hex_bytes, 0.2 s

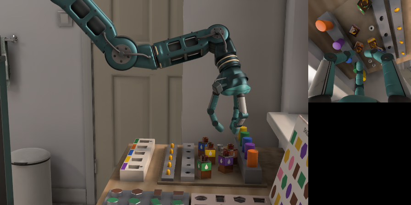R 205 305 1218, -1 100 1, -47 -1 88, 30, tips 0 -23 152, 20 11 152, -20 11 152. Base. Camera 422, 0 19 98, 100 0 0

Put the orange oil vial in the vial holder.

7C47E089280B809800CC0800800800800800800800800800800800800
